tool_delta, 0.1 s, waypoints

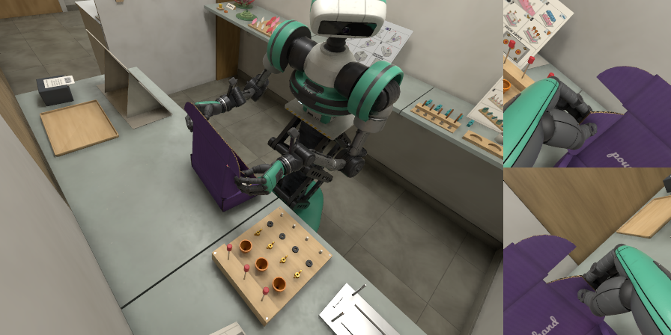R -142 581 723, -22 26 -94, -98 -9 20, 0, tips 15 42 123, 21 53 126, 3 55 125, -13 57 121, -28 49 109. L 23 579 492, -96 26 6, 8 7 99, 0, tips 15 -40 124, 20 -52 124, 4 -52 125, -12 -53 122, -28 -50 109. Base. Camera 1574, 8 73 68, 99 -11 0

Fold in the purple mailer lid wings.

R500485503483498508500t506532482i498477488m502490495r501495498l500501500 L502515503515498492500t504465481i500517491m501510494r501506498l500499500 B500500500
